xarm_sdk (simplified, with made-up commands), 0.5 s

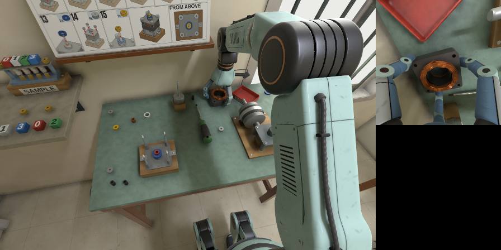R 567 -48 28, -1 0 -100, -73 68 1, 89, tips 0 -59 147, 42 26 147, -42 26 146. Base. Camera 55 195 570, 57 -12 -81, -20 -98 0
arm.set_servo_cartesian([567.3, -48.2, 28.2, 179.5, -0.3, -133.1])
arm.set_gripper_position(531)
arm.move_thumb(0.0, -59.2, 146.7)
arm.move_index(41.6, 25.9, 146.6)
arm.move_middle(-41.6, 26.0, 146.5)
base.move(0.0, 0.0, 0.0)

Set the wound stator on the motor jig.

arm.set_servo_cartesian([567.4, -48.1, 54.6, 179.7, -0.2, -133.1])
arm.set_gripper_position(442)
arm.move_thumb(0.0, -25.8, 141.9)
arm.move_index(6.5, 3.3, 133.7)
arm.move_middle(-6.9, 3.4, 133.7)
